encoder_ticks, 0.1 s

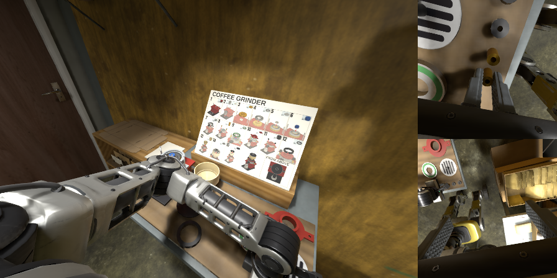R joints 169 48 -126 95 -40 115 -139, 301 -278 541, 0 0 -100, 0 -100 0, 110. L joints 60 18 -94 112 58 -89 4, 287 6 36, 0 0 -100, -100 3 0, 15. Torso joints 476. Base. Camera 117 45 549, 72 43 -54, 51 -86 0
3974,2599,609,3123,1588,3360,464,110,2725,2247,977,3320,2710,1034,2092,15,476,0,0,2048

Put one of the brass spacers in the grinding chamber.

3974,2598,610,3123,1588,3360,465,110,2742,2290,992,3353,2730,1028,2075,0,476,0,0,2048
